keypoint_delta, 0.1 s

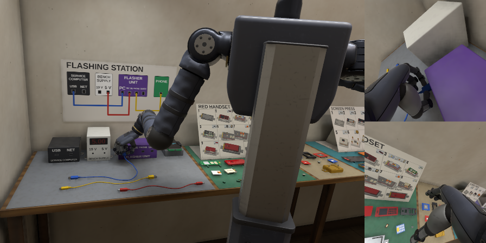R 500 225 1204, 0 100 0, 18 0 98, 96, tips 15 -12 123, 21 106 124, 4 106 125, -13 107 122, -28 104 102. L -234 507 1129, 0 100 4, 96 -1 30, 5, tips 18 -32 107, 20 -59 108, 6 -46 63, -10 -43 56, -22 -41 51. Base. Camera 1341, 2 27 96, 100 -8 0

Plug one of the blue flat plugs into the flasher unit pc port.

R500500500 L499499503495500499505500502t501487494i501515490m500500500r500500500l501500501 B500500500
